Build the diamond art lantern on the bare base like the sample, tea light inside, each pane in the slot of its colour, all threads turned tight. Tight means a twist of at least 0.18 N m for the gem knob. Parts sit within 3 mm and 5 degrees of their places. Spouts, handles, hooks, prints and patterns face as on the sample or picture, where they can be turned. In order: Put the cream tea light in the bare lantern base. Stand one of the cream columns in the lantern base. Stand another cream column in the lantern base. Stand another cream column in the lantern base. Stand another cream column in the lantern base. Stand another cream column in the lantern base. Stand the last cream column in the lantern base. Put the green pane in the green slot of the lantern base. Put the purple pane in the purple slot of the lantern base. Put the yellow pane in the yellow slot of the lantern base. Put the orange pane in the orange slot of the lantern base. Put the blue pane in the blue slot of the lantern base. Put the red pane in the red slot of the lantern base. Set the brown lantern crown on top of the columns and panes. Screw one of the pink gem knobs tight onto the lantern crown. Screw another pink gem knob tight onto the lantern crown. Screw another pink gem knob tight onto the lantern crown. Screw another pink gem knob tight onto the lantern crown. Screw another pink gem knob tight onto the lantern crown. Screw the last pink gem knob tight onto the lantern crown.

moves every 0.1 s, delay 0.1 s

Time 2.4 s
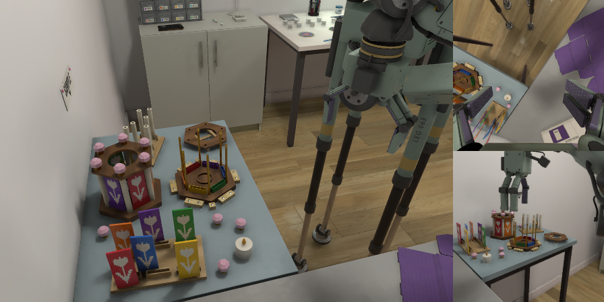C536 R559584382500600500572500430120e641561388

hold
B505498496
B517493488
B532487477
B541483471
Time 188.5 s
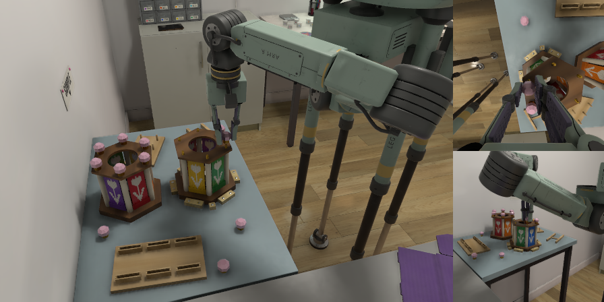C536 R498610423500600502401500486023e569561367

R500506500
R500506501
R500506500
hold
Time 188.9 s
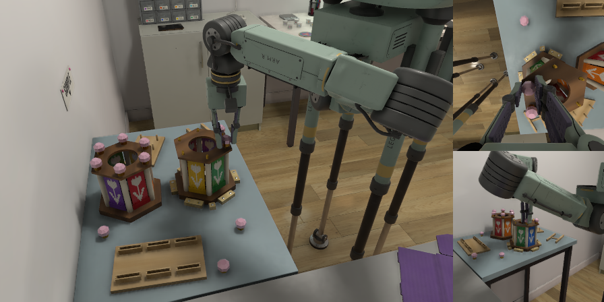C536 R498613422500600502401500486023e569562367

R500501500
hold
hold
hold
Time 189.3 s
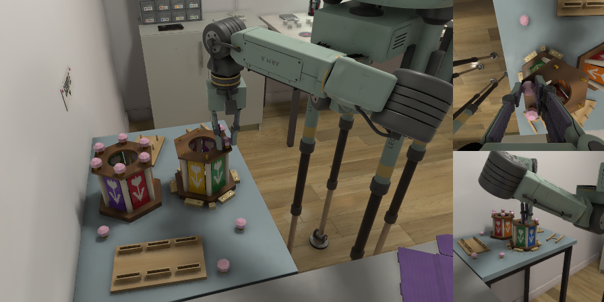C536 R498614422500600502401500486023e569562367

hold
hold
hold
hold
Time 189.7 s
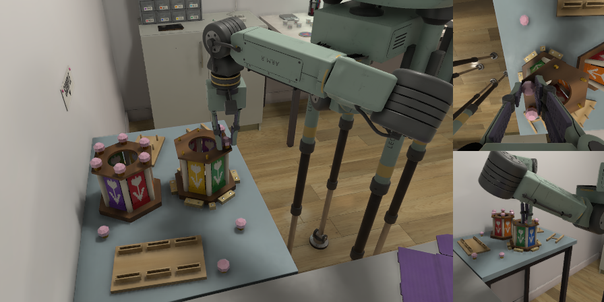C536 R498614422500600502401500486023e569562367

hold
hold
R500500500500515501500e495514495
R500500500500532501500
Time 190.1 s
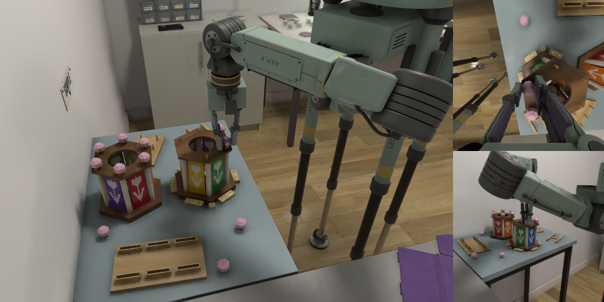C536 R498614422500600502401500486023e569562367

R500500500500548501500
R499500500500557501500e491516495
R499500500500562501500e497503499
R500500500500562501500e499498501
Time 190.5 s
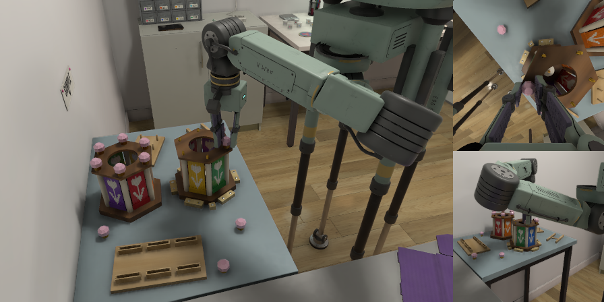C536 R498614422501600502411500546023e564570364

R500500500500563501500e500500500
R500500500500563501500e500498501
R500500500500561501500e500500500
R500500500500563501500e500502499
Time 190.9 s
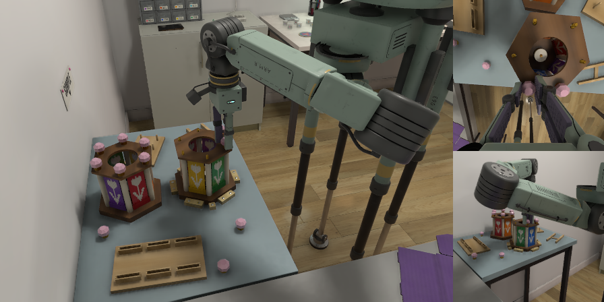C536 R498614422502600500478500598023e564569364

R500500500500562501500e500501500
R500500500500563501500e501499501
R500500500500563501500e500501501
R500500500500563501500e501502500
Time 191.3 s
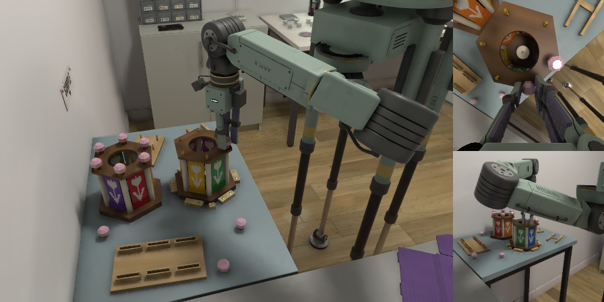C536 R498614422501600499562500579023e563569364

R500500500500562501500e502499501
R500500500500562501500e502500501
R500500500500563501500e502503500
R500500500500563501500e504501500
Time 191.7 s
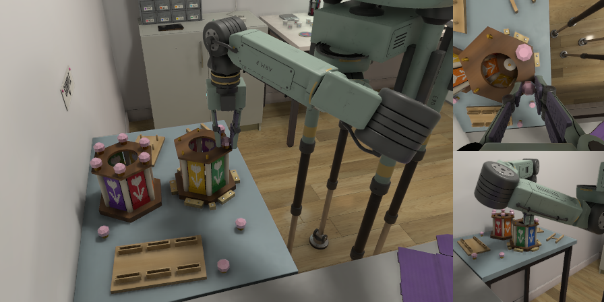C536 R498614422500600498600500501023e564569364

R500500500500562501500e503501500
R500500500500563502500e502505499
R500500500500564502500e501507499
R500500500500561502500e501507499
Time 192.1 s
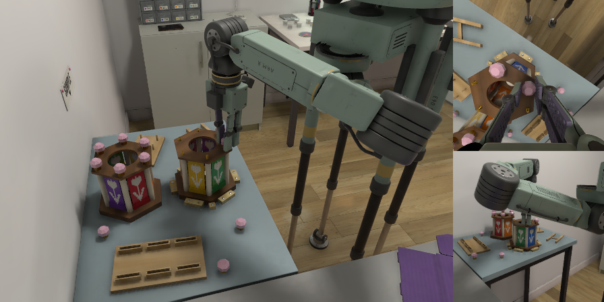C536 R498614422498600499563500422023e565570364

R500500500500552501500e503502500
R500500500500542500510e501503499
R500500500500525500507
hold
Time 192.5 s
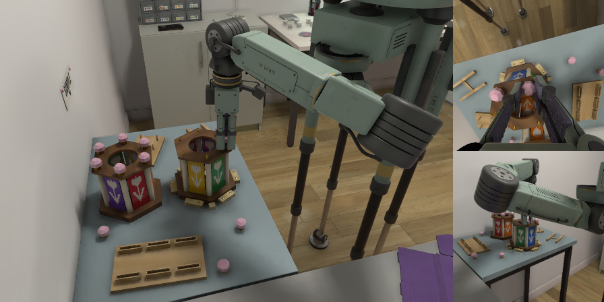C536 R498614423498600501493500400025e565572363

hold
R500500500500497500500
R500500500500479500500
R500500500500460500500
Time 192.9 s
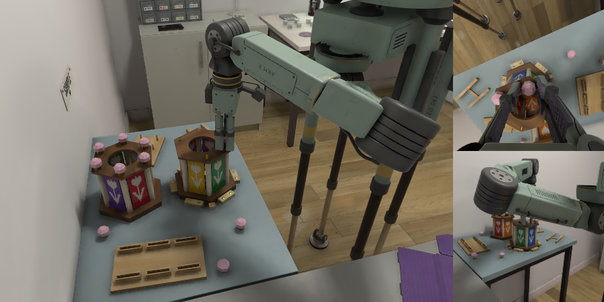C536 R498614423498600501486501401031e565572363

R500500500500446500500e514468510
R500500500501440500500
R500500500501438500500e506483507
R500500500501437499500e497499500
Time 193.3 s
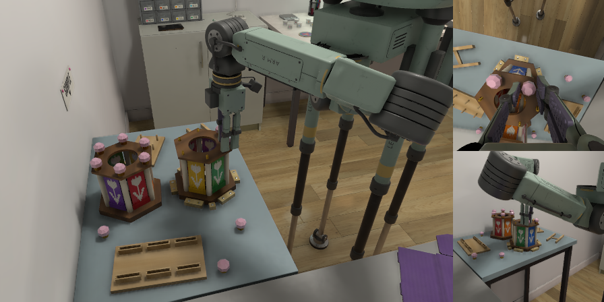C536 R498614422498600499552501415031e569561367

R499500499501438499500e494507497
R500500499501437500500e496505499
R500500500501437500500e500499501
R500500500501438500500e500497502
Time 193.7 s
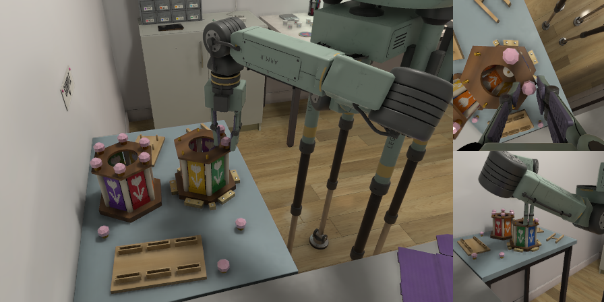C536 R497614422499600499599501488031e568561367

R500500500501438500500e499500501
R500500500501438500500e501499501
R500500500501438500500e501500500
R501500500500438500500e500502499
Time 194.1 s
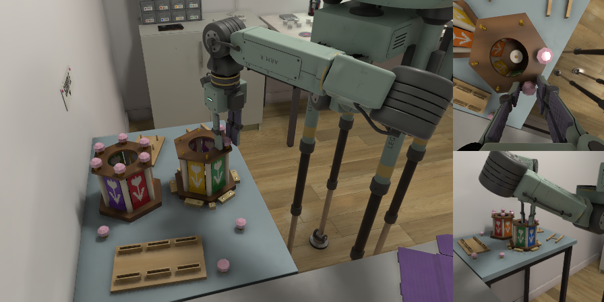C536 R497614422500600500572500569031e569561367

R501500500500437500500e499504499
R500500500500438500500e501498501
R500500500501436500500e502496502
R500500500501437500500e501499500
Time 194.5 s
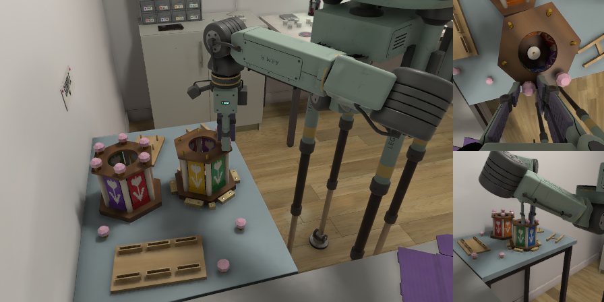C536 R498614422499600500492500600031e569561367

R501500500500437500500e500500500
R500500500500438499500e499500500
R500500500500442499500e499500500
R500500500500450500469e500500500
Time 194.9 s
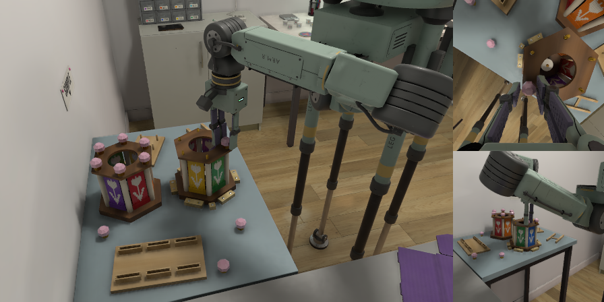C536 R498614422500600500417499556031e569560367

R500500500500468500500
Re500500500
R500500500500498500500
hold
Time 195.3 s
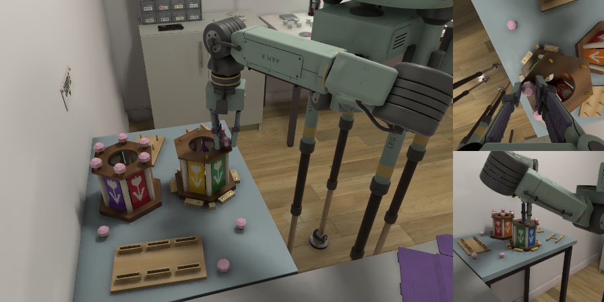C536 R498614422500600500401500512024e569560367

hold
R500500500500503500500
R500500500500521500500
R500500500500540500500
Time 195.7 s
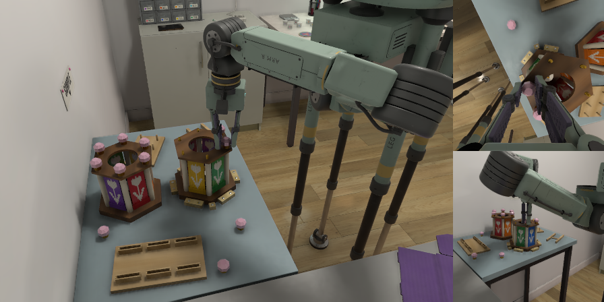C536 R498614422500600500401500513023e569560367

R500500500500555500500e485533489
R500500500500560500500e490522493
R500500500500562500500e495508498
R500500500500563500500e498503499
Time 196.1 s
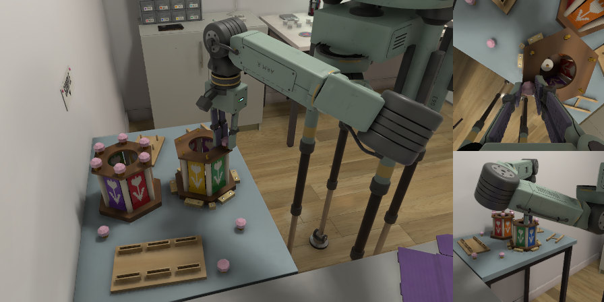C536 R498614422500600500431500572023e565570364

R500500500500562501500e500500501
R500500500500563501500e501498501
R500500500500563501500e499501501
R500500500500563501500e499502500
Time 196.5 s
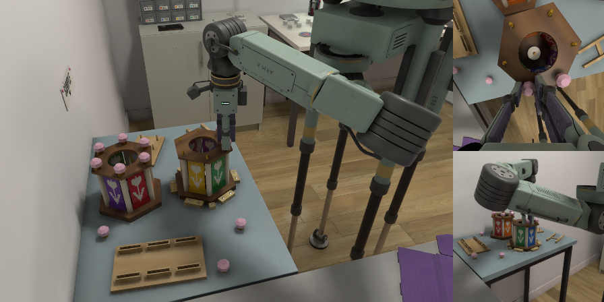C536 R498614422500600501513499599023e565570364

R500500500500561501500e501498501
R499500500500563501500e500500500
R499500500500562501500e499502500
R499500500500562501500e501500500
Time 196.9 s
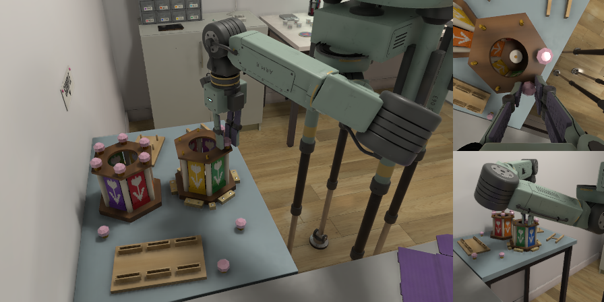C536 R498614422500600500586499551023e564570364

R500500501500563501500e502499500
R500500501500562501500e500503499
R500500501500563501500e501501499
R500500500500562501500e503499500
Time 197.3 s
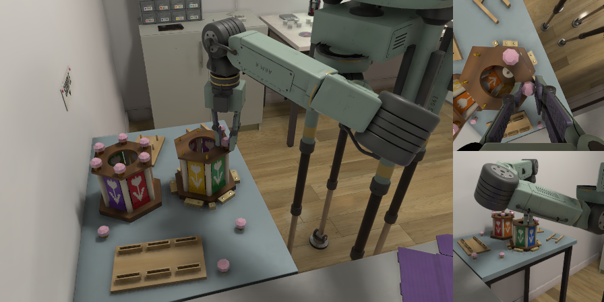C536 R498614422501600500594499466023e564571364

R500500500501562501500e503502499
R500500500501563501500e501504499
R500500501501558501500e502500500
R500500501501550501500e501502500
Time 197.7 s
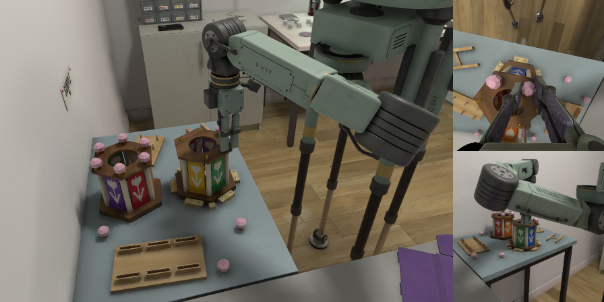C536 R498614422500600500532500405023e564570364

R500500501501532501500
R500500500501513501500
hold
hold
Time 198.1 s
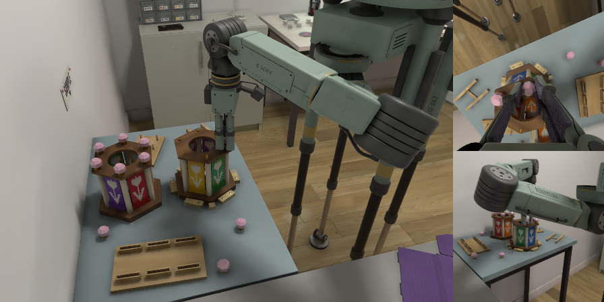C536 R498614423500600500485500401023e564571364

R499499500501499500510
R499499501501495500507
R499499501501479500500
R500500500501460500500e512477507
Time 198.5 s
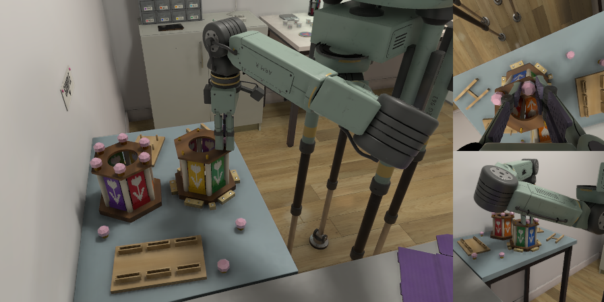C536 R497614423500600500487500401030e564571364

R500500500500445499500
R500500500500440499500e510478507
R500500500500439500500e505492503
R500500499500439500500e502500500
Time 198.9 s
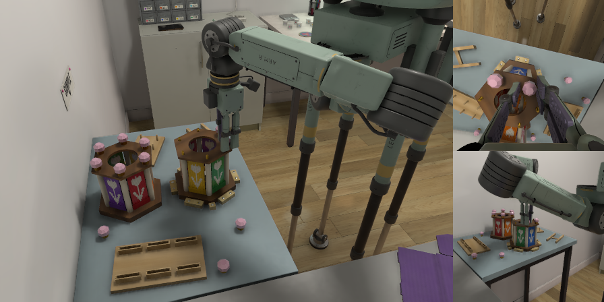C536 R497614423500600500554500416031e568561367

R500500500500437500500e501500500
R500500500500438500500e500502499
R500500500500437500500e501500500
R500500500500438500500e502497501
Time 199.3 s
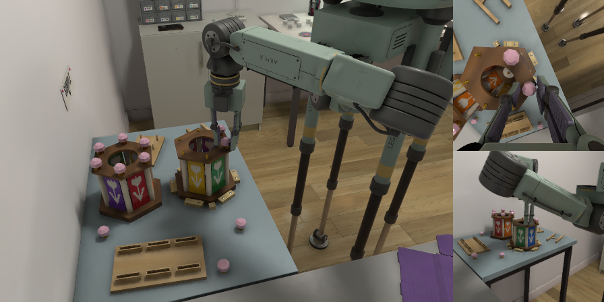C536 R497614423500600500599500488031e568561367

R500500500500438500500e501498501
R500500499500438499500e499503498
R500500499501437499500e499503499
R500500500500438500500e502497501
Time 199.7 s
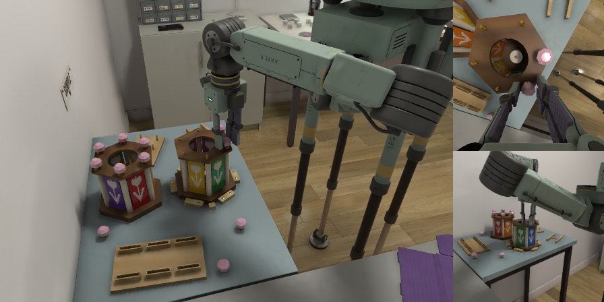C536 R497614423500600500571500570031e568561367

R500500500500438500500e502498501
R500499500500438500500e499503499
R500500500500438499500e499503498
R500500500500438499500e501497501
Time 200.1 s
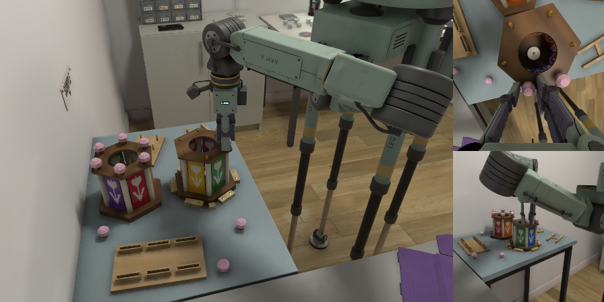C536 R497614422500600501491499600031e569561367

R500500500500437500500e501498501
R501500500500439500500e499504499
R501500500500443499500e500500500
R500500501500449499469e499501499
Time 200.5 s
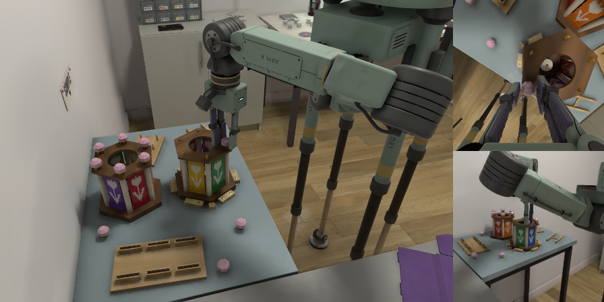C536 R498614422500600501417499556031e569561367

R500500501500468500500
R500500500500487500500
hold
hold
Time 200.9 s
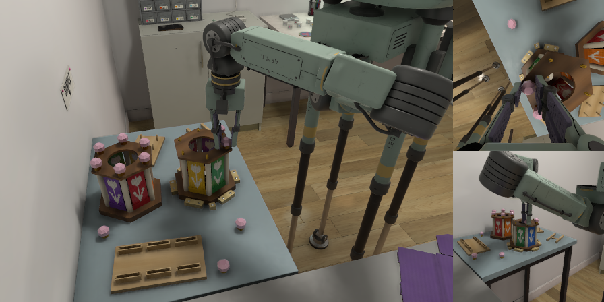C536 R498614423500600501401500511025e569561367

hold
hold
hold
R500500500500504500500
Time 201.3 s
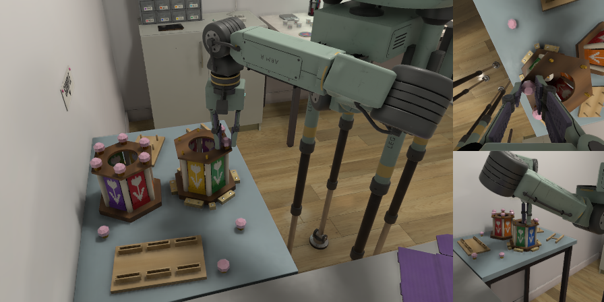C536 R498614423500600501401500511024e569561367

R500500500500521500500
R500500500500540500500e487526491
R500500500500554501500
R499500500500559501500e492517495
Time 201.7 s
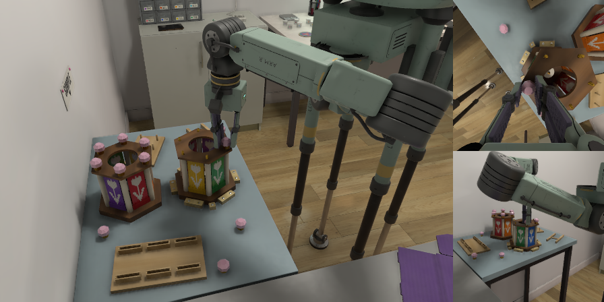C536 R498614423500600501408500539024e566566365

R499500500500562501500e499503499
R499500500500562501500e501500500
R499500500501562501500e500504499
R499500500501563501500e501501500
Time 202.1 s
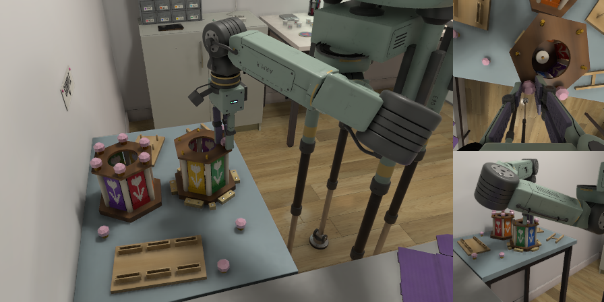C536 R498614422500600500468500595024e564570364

R499500501501564501500e501500500
R498500501501563501500e499502500
R498500501501562501500e501500500
R498500501501563501500e502499500
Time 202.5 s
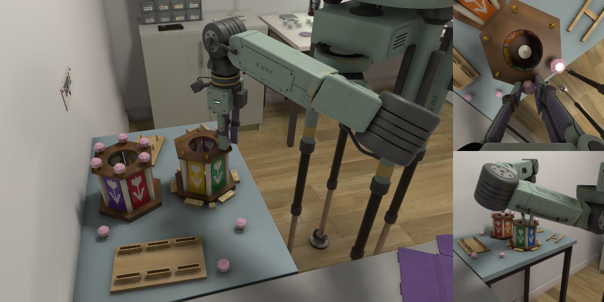C536 R498614422501600500554500584024e564570364

R499500501501562501500e500502500
R499500501501564501500e501503499
R499500501501564501500e502500500
R499500502501563500500e499500500
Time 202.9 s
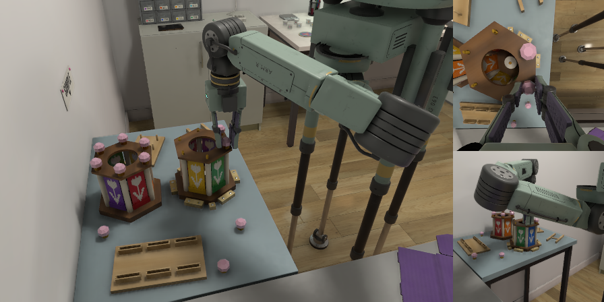C536 R498614422500600500599500511024e564571364

R499500502501562500500e499502499
R500500501501563500500e501500500
R500500501501563500500e502500499
R500500501501562500500e500503499
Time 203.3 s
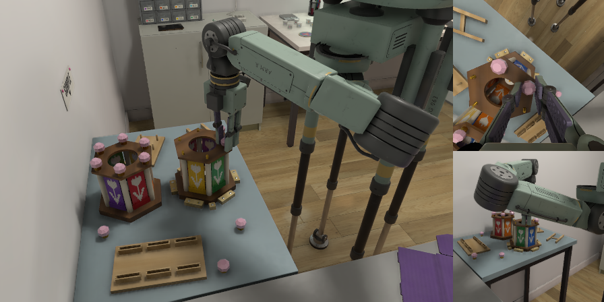C536 R497614422500600500571500430024e564571364

R500500501501559500500e501499500
R501500501501552500510e499504499
R501500501501532500507
R500500500501513500500
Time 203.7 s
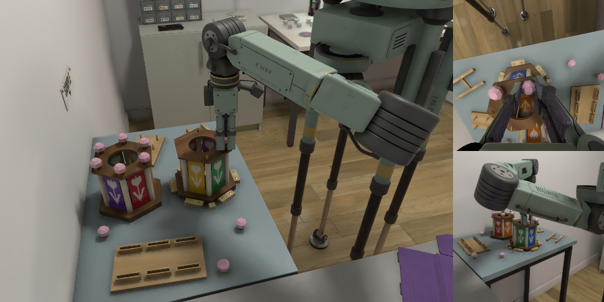C536 R497614423500600500497500400025e564571364

hold
R500500500500496500500
R500500500500479500500
R500500500500460500500e512476507
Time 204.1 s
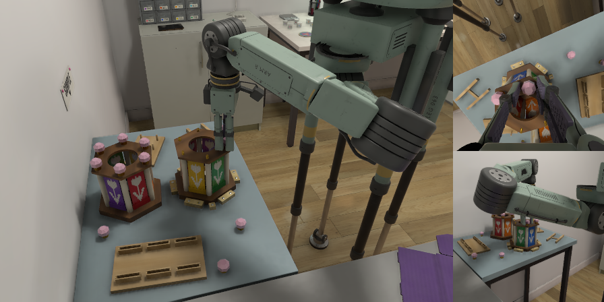C536 R497614423500600501487501401031e563572363

R500500500500445500500
R500499500500440500500e511476508
R500500500500437500500e507485505
R500500500500438500500e503495502
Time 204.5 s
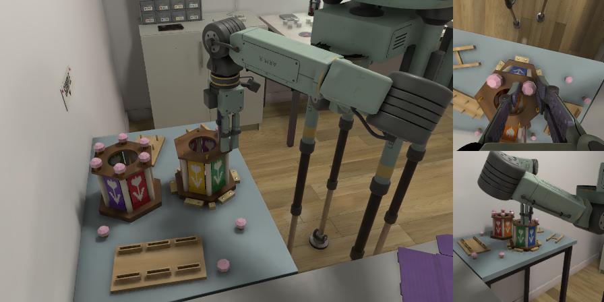C536 R497614423500600500554500416031e568562366

R500500500500437500500e501500500
R500500499501439500500e500504499
R499500499501437500500e500500500
R500500500500437499500e500499500
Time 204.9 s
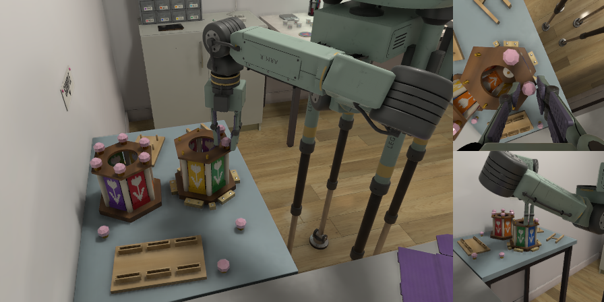C536 R497614423500600500599500487031e569561367

R500500500500438499500e499500500
R500500500500439500500e501499501
R500500500500439500500e502499500
R501500500500437500500e500501500
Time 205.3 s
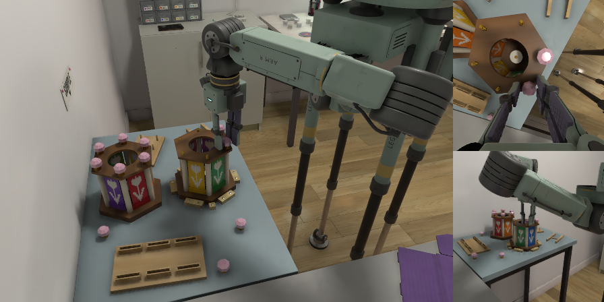C536 R497614422500600501572500569031e569561367

R500500500500438499500e499503498
R500500500500437499500e501498500
R500500500500438500500e501498501
R501500500500437500500e501501500
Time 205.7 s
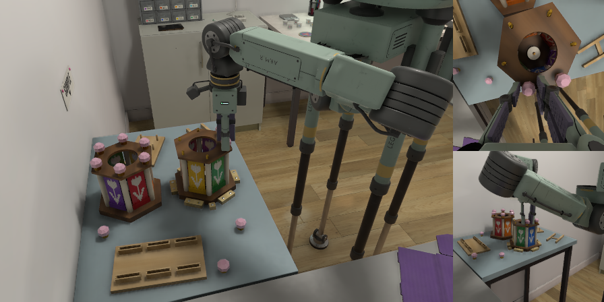C536 R497614423500600501492499600031e569561367

R500500500500438500500e499503499
R500500500500439499500e501498500
R500500500500442499500e500498500
R500500500500449500469e498506497
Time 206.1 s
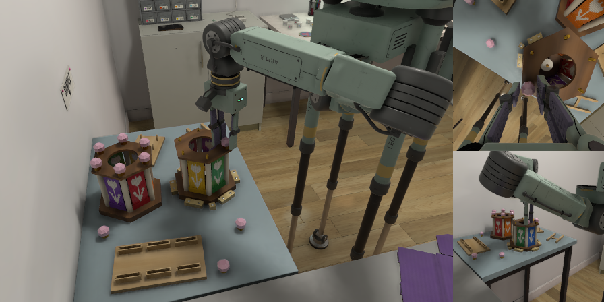C536 R497614423500600501417500556031e569561367

R500500500500468500500e497509496
hold
hold
hold
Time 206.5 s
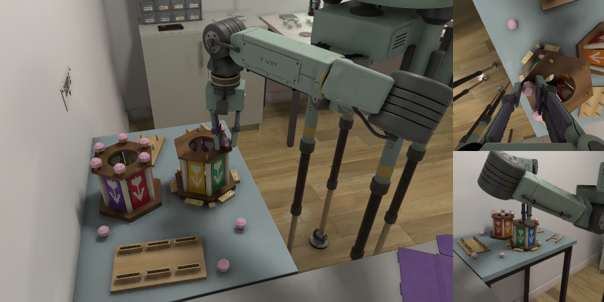C536 R498614422500600501401500511025e568563366

hold
hold
hold
hold
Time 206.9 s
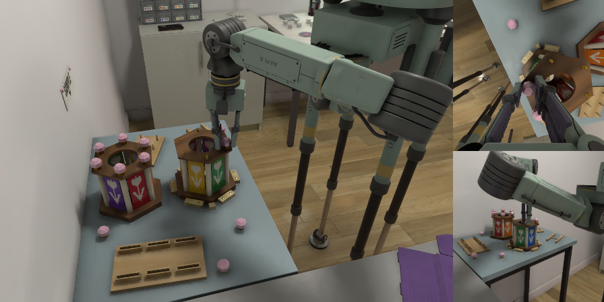C536 R498614422500600501401500511024e568563366

hold
R500500501500511500500
R500500501499525500500
R500500501499542500500
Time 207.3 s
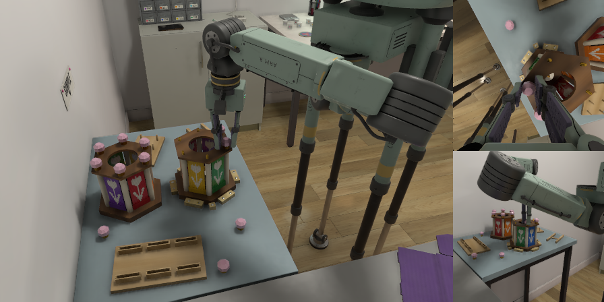C536 R498614423500600500402500521023e568563366

R500500500500555500500e490521494
R499500500500561500500e493516495
R499500500500563500500e497506498
R499500500500563500500e501498500
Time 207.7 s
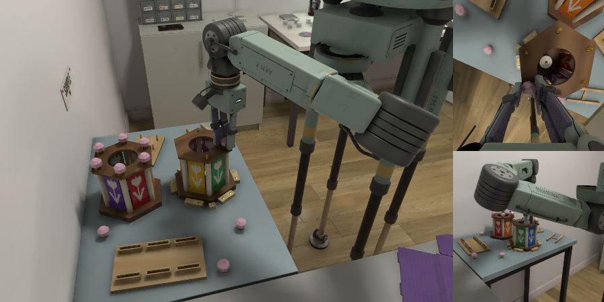C536 R498614422500600500444500583023e564570364

R500500500500563500500e501499500
R500500500500563500500e499501500
R500500501500563500500e500499500
R500500501500564500500e500499500
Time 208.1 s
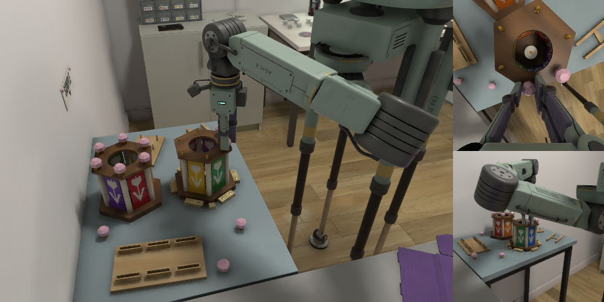C536 R497614422500600500529500596023e564571364

R499500500500563500500e499501500
R499500500500563500500e500500500
R499500500500563500500e501498500
R500500501500563500500e498501500
